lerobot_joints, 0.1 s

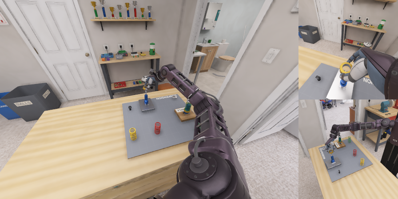R joints 45 68 -22 82 74 -65 42, 558 -430 177, 26 46 -85, 86 -50 0, 22, tips 13 15 104, 13 63 105, 5 38 53, -9 36 47, -18 35 43. Torso joints 668. Base. Head -42 38. Camera 115 -61 526, 58 -52 -62, -67 -74 0
{"j1.pos": 44.9, "j2.pos": 68.4, "j3.pos": -21.8, "j4.pos": 82.4, "j5.pos": 73.6, "j6.pos": -64.7, "j7.pos": 42.0, "grip.pos": 28, "thumb_x.pos": 13.4, "thumb_y.pos": 15.4, "thumb_z.pos": 104.5, "index_x.pos": 12.6, "index_y.pos": 62.8, "index_z.pos": 105.5, "middle_x.pos": 5.0, "middle_y.pos": 37.8, "middle_z.pos": 52.7, "ring_x.pos": -8.7, "ring_y.pos": 36.2, "ring_z.pos": 47.3, "little_x.pos": -18.4, "little_y.pos": 34.8, "little_z.pos": 42.8, "t1.pos": 667.6, "forward.pos": 0.0, "left.pos": 0.0, "turn_left.pos": 0.0, "pan.pos": -42.0, "tilt.pos": 38.2}

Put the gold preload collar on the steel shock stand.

{"j1.pos": 44.8, "j2.pos": 68.4, "j3.pos": -21.8, "j4.pos": 82.6, "j5.pos": 73.6, "j6.pos": -64.7, "j7.pos": 42.0, "grip.pos": 9, "thumb_x.pos": 14.1, "thumb_y.pos": 21.9, "thumb_z.pos": 103.4, "index_x.pos": 13.2, "index_y.pos": 55.4, "index_z.pos": 104.4, "middle_x.pos": 5.0, "middle_y.pos": 37.8, "middle_z.pos": 54.7, "ring_x.pos": -8.7, "ring_y.pos": 36.2, "ring_z.pos": 48.3, "little_x.pos": -17.8, "little_y.pos": 34.7, "little_z.pos": 43.0, "t1.pos": 667.6, "forward.pos": -0.2, "left.pos": -0.1, "turn_left.pos": 0.0, "pan.pos": -41.9, "tilt.pos": 38.2}
